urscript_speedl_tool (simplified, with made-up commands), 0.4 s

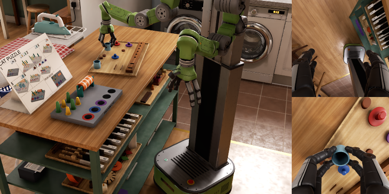R -253 949 2194, -1 100 0, 88 1 47, 19, tips 20 -16 146, 18 19 146, -18 20 146, -18 -19 146. L 170 790 1287, 0 100 0, -58 0 82, 126, tips 18 74 147, 18 -74 147, -18 -74 147, -18 74 147. Base. Camera 1016, 0 53 85, 100 -1 0

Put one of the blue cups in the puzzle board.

right: speedl(in_tool([-0.004, -0.011, -0.075, 0.00, 0.01, -0.02]), a=5)
right: rq_move(247)
right: set_thumb([0.000, 0.000, 0.000])
right: set_index([0.001, -0.002, -0.002])
right: set_middle([0.000, 0.000, 0.000])
right: set_ring([0.001, 0.003, -0.001])
left: speedl(in_tool([0.000, 0.000, 0.000, 0.00, 0.00, 0.00]), a=5)
left: rq_move(0)
left: set_thumb([0.000, 0.000, 0.000])
left: set_index([0.000, 0.000, 0.000])
left: set_middle([0.000, 0.000, 0.000])
left: set_ring([0.000, 0.000, 0.000])
set_base([0.000, 0.000, 0.000])
